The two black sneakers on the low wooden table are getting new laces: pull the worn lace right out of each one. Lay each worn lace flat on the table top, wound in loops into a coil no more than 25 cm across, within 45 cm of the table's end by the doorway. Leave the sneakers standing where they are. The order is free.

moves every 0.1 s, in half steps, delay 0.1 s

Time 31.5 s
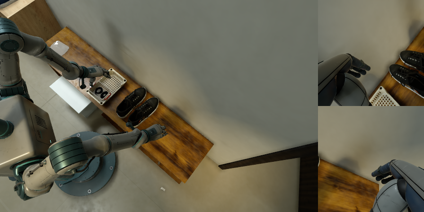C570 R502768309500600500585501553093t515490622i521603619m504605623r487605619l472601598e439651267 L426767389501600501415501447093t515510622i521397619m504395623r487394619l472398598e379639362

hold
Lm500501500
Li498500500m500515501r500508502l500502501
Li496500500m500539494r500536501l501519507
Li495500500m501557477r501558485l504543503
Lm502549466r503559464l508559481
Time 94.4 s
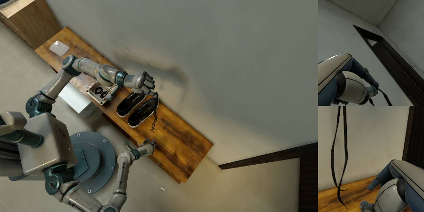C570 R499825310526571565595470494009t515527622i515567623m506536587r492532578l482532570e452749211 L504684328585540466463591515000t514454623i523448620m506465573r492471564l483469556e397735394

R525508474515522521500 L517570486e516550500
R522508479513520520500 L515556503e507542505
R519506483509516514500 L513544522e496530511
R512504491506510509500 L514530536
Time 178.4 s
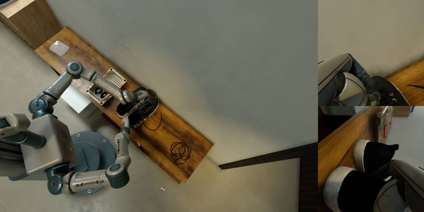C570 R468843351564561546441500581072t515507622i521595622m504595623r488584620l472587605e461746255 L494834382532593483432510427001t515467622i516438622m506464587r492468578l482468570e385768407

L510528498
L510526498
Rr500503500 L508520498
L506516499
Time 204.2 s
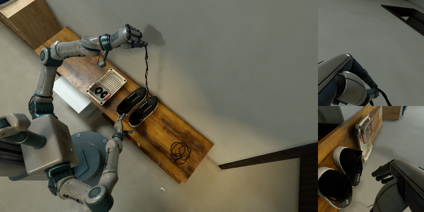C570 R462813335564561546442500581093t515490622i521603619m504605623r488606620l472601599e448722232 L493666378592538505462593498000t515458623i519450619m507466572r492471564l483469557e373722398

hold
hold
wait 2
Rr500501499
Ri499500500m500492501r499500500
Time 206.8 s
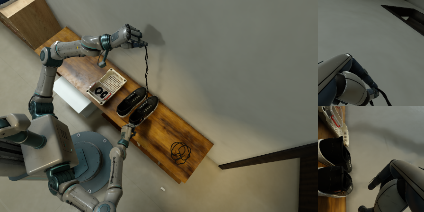C570 R471816328556571543479462590018t515519622i515569623m506536587r491531578l481533571e451741214 L493666378592538505462593498000t515458623i519450619m507466572r492471564l483469557e373722398

R522506487517522521500t501504498i501494499r500500499l501500499
R521506485517522521500t500501500i500499500l501500500
R521506485517522523500t500501500i500501500
R521506485517522523500
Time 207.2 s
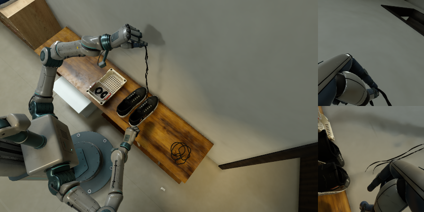C570 R476818325551575543502449586009t515526621i516565623m506536587r491531578l482532570e450749209 L493666378592538505462593498000t515458623i519450619m507466572r492471564l483469557e373722398

R521506485517522523500
R521506485517522521500t500501500
R521506485517522521500
R521506485517522521500
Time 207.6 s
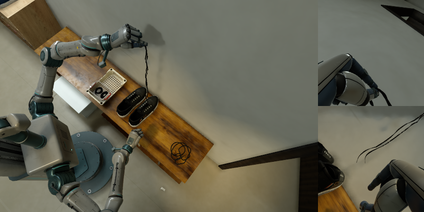C570 R481819321545577545526440576010t515527622i515567623m506536587r491531578l482532571e448754206 L493666378592538505462593498000t515458623i519450619m507466572r492471564l483469557e373722398

R523508484517524523500
R521508485517522523500 L501500496500502500500
R521506485517522523500 L505502485500506500500
R521506485517522521500 L509506467500510500500
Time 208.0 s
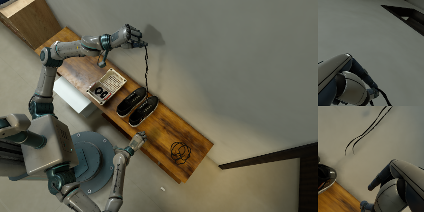C570 R485820319541578548546438563009t515527622i515567623m506536587r491531578l482532571e448757204 L493666378592538505462593498000t515458623i519450619m507466572r492471564l483469557e373722398

R523508484517522521500 L516510443500514500500
R523506484517522523500 L523514421500520502500
R521506483516522523500 L527516410500524502500e533498482
R521506483515522521500 L526514408500526502500e537502481
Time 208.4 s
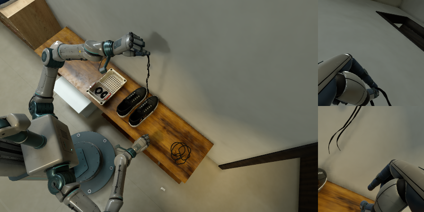C570 R490822315535578552567440544009t515527622i515567623m506536587r491531578l482532571e447758203 L497668365592538494462592502000t515458623i519450619m507466572r492471564l483469557e376721396

R521508485517522521500e499512496 L526514408500526502500e538500477
R521508485517524523500 L526516406500526502500e537500473
R521508483517522523500 L524522408500524502500e537502473
R521506485517522521500 L523530421500520500500e532508480
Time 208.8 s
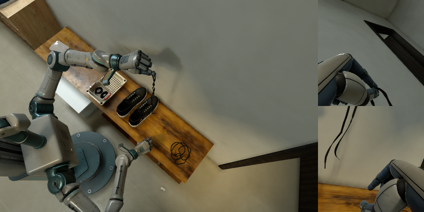C570 R494824312531576556583449523009t515527622i515567623m506536587r491531578l482532571e447760203 L502671344589540477461592510000t515458623i519450619m507466572r492471564l483469557e385721391

R521506485517522521500 L519546438500514500500
R521508485517522523500 L515566456500510500500
R521508485516522523500 L509580469
R521508485516522523500 L507588478
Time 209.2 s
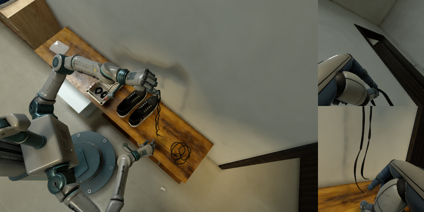C570 R499825308529573562592462502009t515527622i515567623m506536587r491531578l482532571e447761202 L506681329585541467462591515000t515458623i519450619m507466572r492471564l483469557e390724389

R521506485517522521500 L509588484
R521506485517522521500 L508582488
R519506485515522521500 L508570500
R515506486513518520500 L509556514
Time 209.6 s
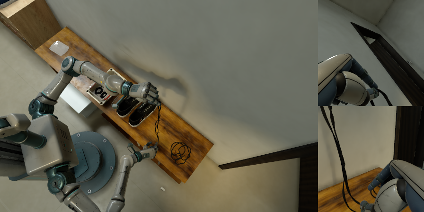C570 R504826305527570566596479483009t515527622i515567623m506536587r491531578l482532571e447761203 L508700325585540467462591515000t515458623i519450619m507466572r492471564l483469557e395738394

R512504491509514514500 L512542526
R509504496506508507500 L512528534
R504508507503504503500 L514518542
R502514520 L512510544
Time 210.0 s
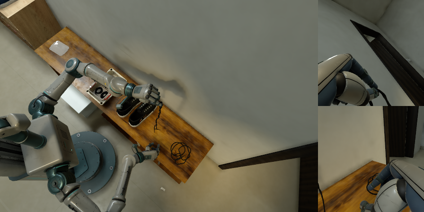C570 R506827303527567569595491471009t515527622i515567623m506536587r491531578l482532571e447761203 L510710330585540467463591515000t515458623i519450619m507466572r492471564l483469557e395746397

R504522534 L512506544
R506528544 L515506546
R508534552 L514506542
R505532550 L510504535
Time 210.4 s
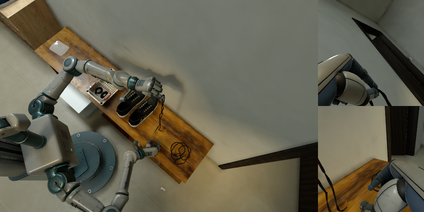C570 R507831308527567569595492471009t515527622i515567623m506536587r491531578l482532571e453761211 L513711339585540467463591515000t515458623i519450619m507466572r492471564l483469557e392744399

R502518528 L504502520
hold
hold
hold
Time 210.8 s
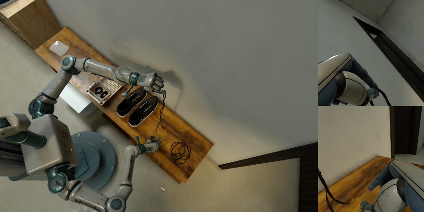C570 R508836316527567569595492471009t515527622i515567623m506536587r491531578l482532571e457763219 L515712345585540467463592515000t515458623i519450619m507466572r492471564l483469557e391743400

hold
hold
L499498496
L497498497
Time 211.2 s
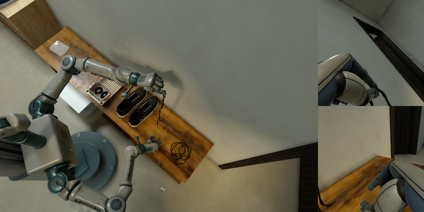C570 R508836316527567569595492471009t515527622i515567623m506536587r491531578l482532571e457763219 L515712345585540467463591515000t515458623i519450619m507466572r492471564l483469557e391743400

hold
hold
hold
hold
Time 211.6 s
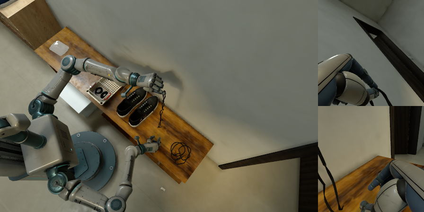C570 R508836316527567569595492471009t515527622i515567623m506536587r491531578l482532571e457763219 L514712344585540467463591515000t515458623i519450619m507466572r492471564l483469557e391743400

hold
hold
hold
hold
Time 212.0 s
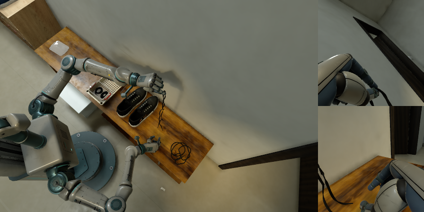C570 R508836316527567569595492471009t515527622i515567623m506536587r491531578l482532571e457763219 L514712344585540467463591515000t515458623i519450619m507466572r492471564l483469557e391743400

R503516524 L501500506
R507530548e520522551 L503500512
R507536556 L505502511
R505532548
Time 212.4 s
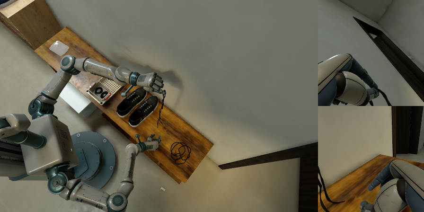C570 R509840321527567569595492471009t515527622i515567623m506536587r491531578l482532571e459765224 L514712346585540467463591515000t515458623i519450619m507466572r492471564l483469557e390742400

R504522536
R503512524
R500506510
hold
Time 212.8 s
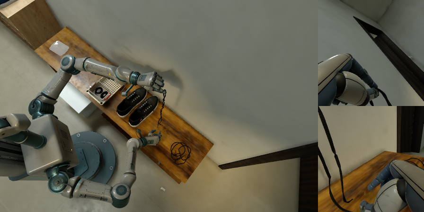C570 R510845330527567569595492471009t515527622i515567623m506536587r491531578l482532571e462768233 L515712346585540467463591515000t515458623i519450619m507466572r492471564l483469557e390742400

hold
hold
hold
hold
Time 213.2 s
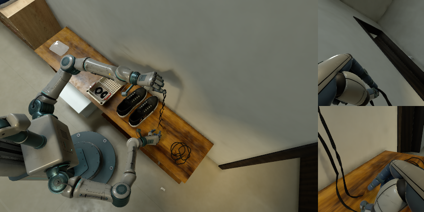C570 R510845330527567569595492471009t515527622i515567623m506536587r491531578l482532571e462769234 L515712346585540467463591515000t515458623i519450619m507466572r492471564l483469557e390742400

hold
hold
hold
hold
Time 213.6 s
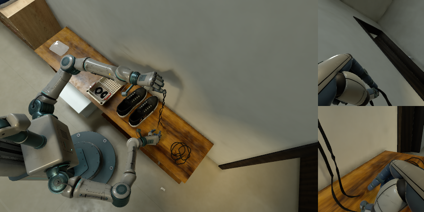C570 R510845330527567569595492471009t515527622i515567623m506536587r491531578l482532571e462769234 L515712346585540467463591515000t515458623i519450619m507466572r492471564l483469557e390742400

hold
hold
hold
hold
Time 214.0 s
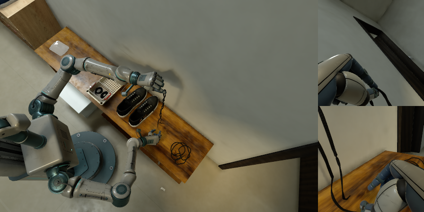C570 R510845330527567569595492471009t515527622i515567623m506536587r491531578l482532571e462769234 L515712346585540467463591515000t515458623i519450619m507466572r492471564l483469557e390742400

hold
hold
hold
hold
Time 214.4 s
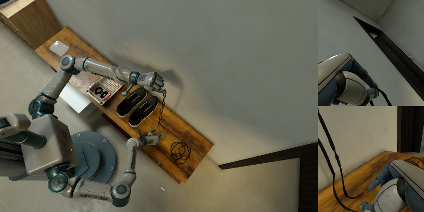C570 R510845330527567569595492471009t515527622i515567623m506536587r491531578l482532571e462769234 L515712346585540467463591515000t515458623i519450619m507466572r492471564l483469557e390742400

hold
hold
hold
hold
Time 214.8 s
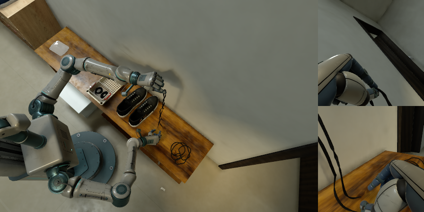C570 R510845330527567569595492471009t515527622i515567623m506536587r491531578l482532571e462769234 L515712346585540467463591515000t515458623i519450619m507466572r492471564l483469557e390742400

hold
hold
hold
hold
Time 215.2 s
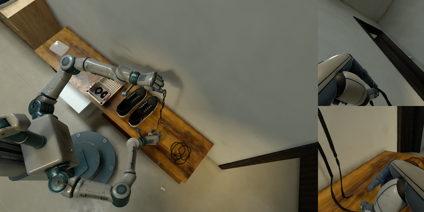C570 R510845330527567569595492471009t515527622i515567623m506536587r491531578l482532571e462769234 L515712346585540467463591515000t515458623i519450619m507466572r492471564l483469557e390742400

hold
hold
hold
hold
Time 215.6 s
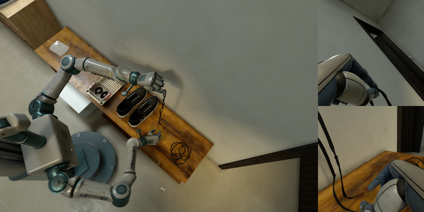C570 R510845330527567569595492471009t515527622i515567623m506536587r491531578l482532571e462769234 L515712346585540467463591515000t515458623i519450619m507466572r492471564l483469557e390742400

hold
hold
hold
hold
